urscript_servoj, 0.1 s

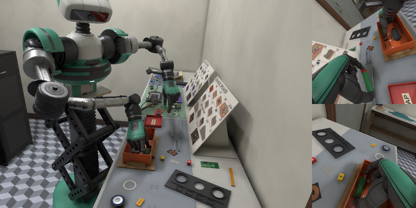R joints 73 27 -98 106 29 -98 150, 481 -60 838, 31 19 -93, 51 -86 -1, 48, tips 14 5 124, 15 90 125, 6 45 63, -10 43 56, -22 42 51. L joints 108 83 -117 131 74 -42 12, 403 210 931, 0 0 -100, -77 64 0, 40, tips 15 -10 125, 15 -86 125, 6 -45 63, -10 -43 56, -22 -42 51. Torso joints 277. Base. Camera 917 -659 1347, -52 77 -37, 82 58 5
servoj([1.2696, 0.4756, -1.7037, 1.8494, 0.4976, -1.7094, 2.6201]) # right
rq_move(128) # right
set_thumb([0.014, 0.005, 0.124]) # right
set_index([0.015, 0.090, 0.125]) # right
set_middle([0.006, 0.045, 0.063]) # right
set_ring([-0.010, 0.043, 0.056]) # right
set_little([-0.022, 0.042, 0.051]) # right
servoj([1.8810, 1.4551, -2.0416, 2.2878, 1.2904, -0.7273, 0.2176]) # left
rq_move(149) # left
set_thumb([0.015, -0.010, 0.125]) # left
set_index([0.015, -0.086, 0.125]) # left
set_middle([0.006, -0.045, 0.063]) # left
set_ring([-0.010, -0.043, 0.056]) # left
set_little([-0.022, -0.042, 0.051]) # left
set_torso([0.277])
set_base([0.000, 0.000, 0.0000])

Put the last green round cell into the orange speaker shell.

servoj([1.3098, 0.4869, -1.6869, 1.8883, 0.5387, -1.7418, 2.6111]) # right
rq_move(130) # right
set_thumb([0.015, 0.005, 0.124]) # right
set_middle([0.006, 0.044, 0.069]) # right
set_ring([-0.010, 0.041, 0.061]) # right
set_little([-0.021, 0.040, 0.055]) # right
servoj([1.8799, 1.4547, -2.0426, 2.2875, 1.2888, -0.7261, 0.2185]) # left
rq_move(189) # left
set_thumb([0.016, -0.019, 0.124]) # left
set_index([0.015, -0.077, 0.125]) # left
set_middle([0.006, -0.044, 0.063]) # left
set_ring([-0.010, -0.042, 0.056]) # left
set_little([-0.021, -0.041, 0.052]) # left
set_base([0.000, 0.000, -0.0002])
